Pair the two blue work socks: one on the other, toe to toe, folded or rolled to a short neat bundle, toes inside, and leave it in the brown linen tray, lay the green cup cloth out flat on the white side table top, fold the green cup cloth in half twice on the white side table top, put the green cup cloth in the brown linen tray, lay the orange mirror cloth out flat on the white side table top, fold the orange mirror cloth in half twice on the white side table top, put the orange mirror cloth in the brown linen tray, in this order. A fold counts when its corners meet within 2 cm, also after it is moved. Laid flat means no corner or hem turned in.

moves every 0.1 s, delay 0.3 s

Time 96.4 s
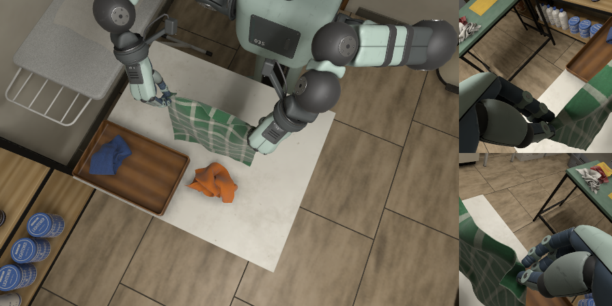C575 R464661332534593514486520403000t514536604i520551604m505542608r492536547e443630412 L514661309488592536557477579000t511470606i520460605m506459606r491464547e594627337

R498502511502502499500 L500502511
R500500503
hold
hold
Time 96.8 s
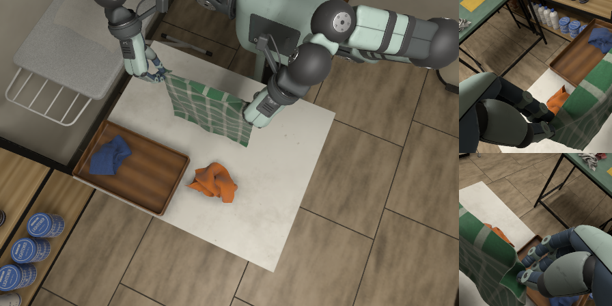C575 R461662344539591516479525405000t514536604i520551604m505542608r492536547e440632422 L513662320486591539557475578000t511470606i520460605m506459606r491464547e596628336

hold
hold
R502499502
R503499501 L501499501
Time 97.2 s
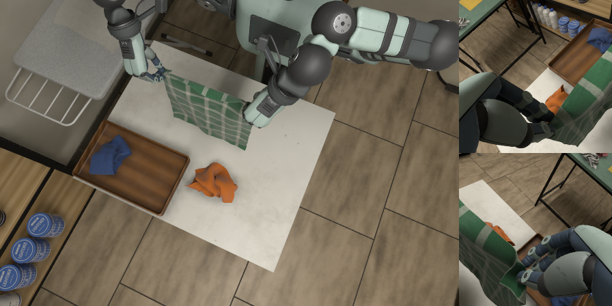C575 R461662343538591516480526406000t514536604i520551604m505542608r492536547e440632422 L513663320486591540557474578000t511470606i520460605m506459606r491464547e596628336

hold
hold
hold
hold
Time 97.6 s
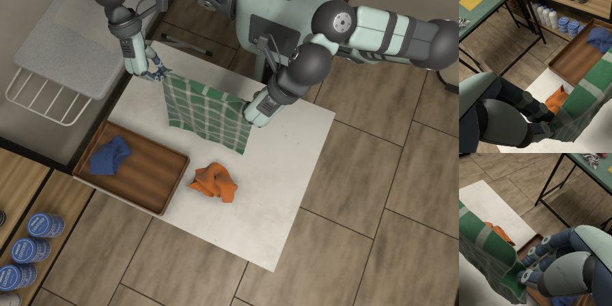C575 R461662344538591516480526406000t514536604i520551604m505542608r492536547e440632422 L513662320486591540557474578000t511470606i520460605m506459606r491464547e596628336

hold
R501499501
hold
B499501500
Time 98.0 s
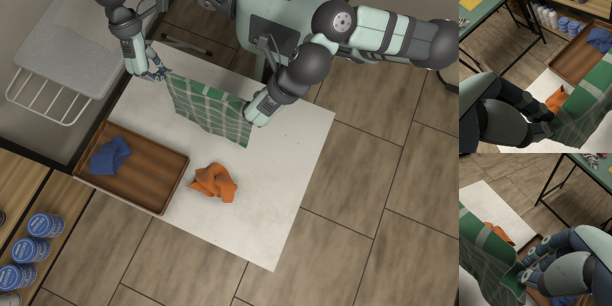C575 R461662344538591516480526406000t514536604i520551604m505542608r492536547e440632422 L513662320486591540557474578000t511470606i520460605m506459606r491464547e596628336

B492505500
B480512500
B468519500
B458525500
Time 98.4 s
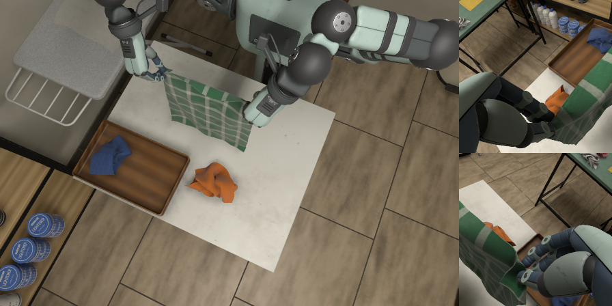C575 R462663344539591517480526406000t514536604i520551604m505542608r492536547e441631422 L513663320487591540557474578000t511470606i520460605m506459606r491464547e597628337

B450530500
B447533500
B446533500
B450531501
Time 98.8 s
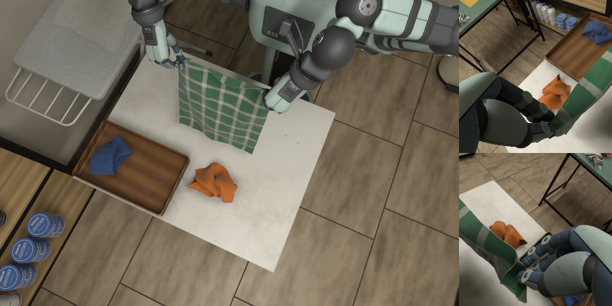C575 R478662356538591516480526406000t514536604i520551604m505542608r492536547e457631434 L530662332486591540557475578000t511470606i520460605m506459606r491464547e614628348

L498502498 B455527501
B464522500
B474516500
B486508500
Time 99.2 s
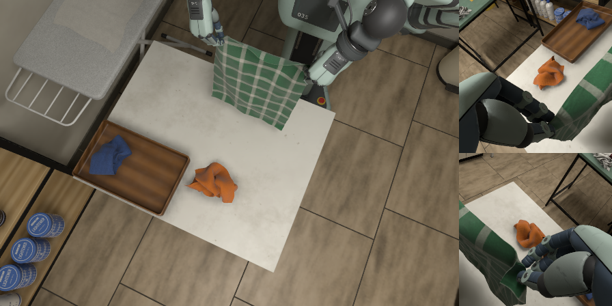C575 R500662369538591516480526405000t514536604i520551604m505542608r492536547e478631447 L551662346486591540557475578000t511470606i520460605m506459606r491464547e634628362

hold
R495502498500500499500
hold
hold
